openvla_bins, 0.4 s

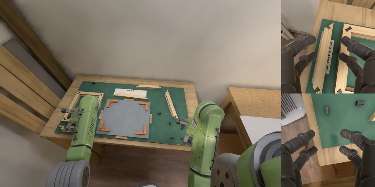R 239 218 683, -7 57 82, 21 -79 57, 46, tips 18 -31 147, 18 31 146, -18 31 146, -18 -30 146. L -410 173 750, -69 48 54, -6 -78 62, 46, tips 18 31 147, 18 -30 147, -18 -30 147, -18 30 147. Base. Head -10 49. Camera 767, 0 -65 -76

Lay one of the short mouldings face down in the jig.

128 128 128 128 128 128 93 128 128 128 128 128 128 128 128 128 128 128 128 124 129 129 123 137 150 92 128 128 128 128 128 128 128 128 128 128 128 128 128 128 128 128 128
